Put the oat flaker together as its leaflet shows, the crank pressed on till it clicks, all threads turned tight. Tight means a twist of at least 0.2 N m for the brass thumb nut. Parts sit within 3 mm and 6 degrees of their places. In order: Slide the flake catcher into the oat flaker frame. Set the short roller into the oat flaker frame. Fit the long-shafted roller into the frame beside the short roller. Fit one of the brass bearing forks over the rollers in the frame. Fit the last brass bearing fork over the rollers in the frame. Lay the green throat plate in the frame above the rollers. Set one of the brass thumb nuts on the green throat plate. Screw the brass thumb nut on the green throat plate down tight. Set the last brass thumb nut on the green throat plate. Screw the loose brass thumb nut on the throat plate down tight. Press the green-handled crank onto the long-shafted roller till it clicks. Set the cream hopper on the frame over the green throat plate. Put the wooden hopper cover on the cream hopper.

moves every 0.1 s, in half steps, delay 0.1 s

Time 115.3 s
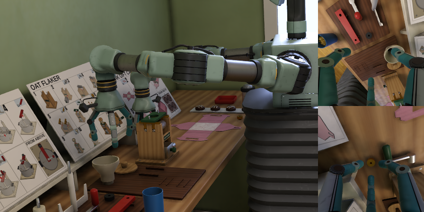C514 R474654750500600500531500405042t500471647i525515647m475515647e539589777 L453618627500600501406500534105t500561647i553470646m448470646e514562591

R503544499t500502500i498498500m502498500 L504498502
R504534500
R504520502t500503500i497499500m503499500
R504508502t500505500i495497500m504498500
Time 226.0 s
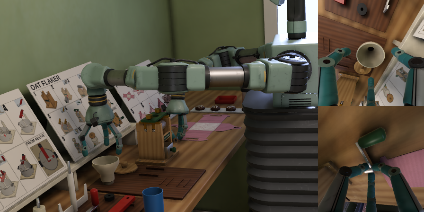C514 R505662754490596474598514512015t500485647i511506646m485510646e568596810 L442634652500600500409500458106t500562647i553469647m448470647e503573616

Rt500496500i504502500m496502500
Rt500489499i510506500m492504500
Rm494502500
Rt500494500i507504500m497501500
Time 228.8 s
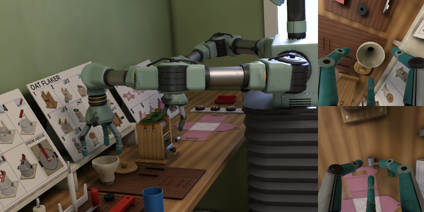C514 R505652754493598483447511584046t500469647i527515646m473515646e563579807 L442634652500600500409500458106t500562647i553469647m448470647e503573616

R503498499503484504500
R503498499
hold
hold
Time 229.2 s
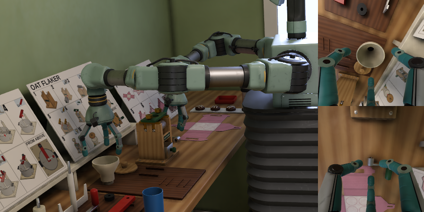C514 R505652754493599484438508578046t500469647i527515646m473515646e562579807 L442634652500600500409500458106t500562647i553469647m448470647e503573616

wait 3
R503506499500502500500
R504514500500504500500
R504530500500506500500
R506542501500508500500
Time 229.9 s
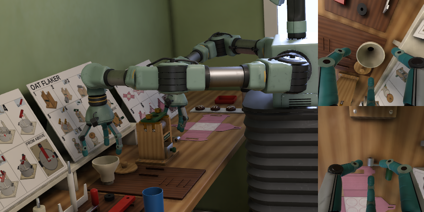C514 R505654754493599485440508580046t500469647i527515646m473515646e562580807 L442634652500600500409500458106t500562647i553469647m448470647e503573616

R505548503t500504499i495497499m505497499
R504544502t500501500i501500500m500500501
R502532501500502500500t500505499i495497499m505497499
R503520499t500503501i498499501m502499501
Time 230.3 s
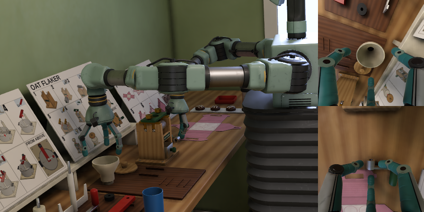C514 R505662754493599485442508581041t500471646i525514646m475514646e562585807 L441634652500600500409500458106t500562647i553469647m448470647e503573616

Rt500504501m504498500
Rt500504501i497499501m498501501
Rt500505500i496498500
Rt500506500i496497500
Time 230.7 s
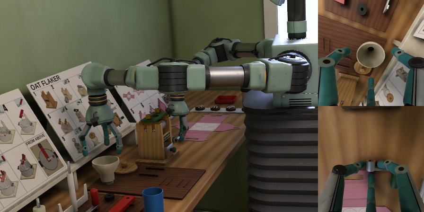C514 R505663754493599485443508581033t500476647i522513647m479513646e562585807 L442634652500600500409500458106t500562647i553469647m448470647e503573616

Rt500506500i496497500m497501501
Rt500506500i496497500
R503502499t500500499i495498500
Rt500506497i493496497m504497499
Rt500516492i482489489m517490492
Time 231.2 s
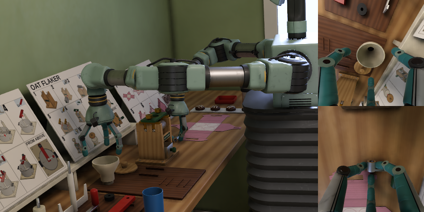C514 R505663754493599485443508581027t500481647i517510647m478513645e562585807 L442634652500600500409500458106t500562647i553469647m448470647e503573616

R503502499t500525486i472483479m528484483
R502500501500502500500t500525485i471481477m525485483
Ri473479478m516491489
Ri474478478m515491490
